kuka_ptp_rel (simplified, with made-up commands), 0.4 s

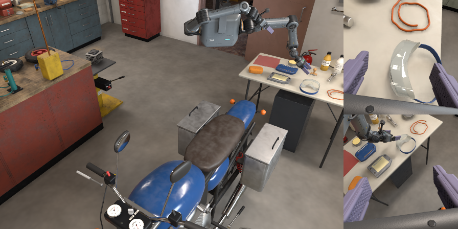R joints 123 -4 -79 90 -41 26 -68, 280 312 635, -17 74 -65, 97 22 0, 94. L joints 140 76 107 87 46 -34 -28, 103 839 159, 43 65 -62, 83 -55 0, 94. Torso joints 527. Base. Camera 2360 -536 1466, -79 4 -61, 6 100 -1

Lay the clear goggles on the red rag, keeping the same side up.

L: PTP_REL {A1 1.93, A2 5.65, A3 5.85, A4 -8.09, A5 -7.13, A6 4.54, A7 -1.19}
L: GRIP(85.6)
